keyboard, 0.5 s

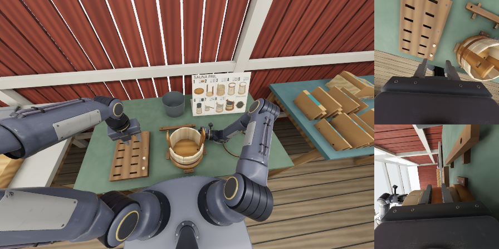R 8 696 424, -99 -1 13, -1 100 1, 24. L -247 514 269, 1 100 0, 94 -1 35, 45. Base. Camera 771, 0 82 57, 100 0 0

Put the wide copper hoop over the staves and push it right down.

R> f5 z27 L> a39 f15 w7 e11
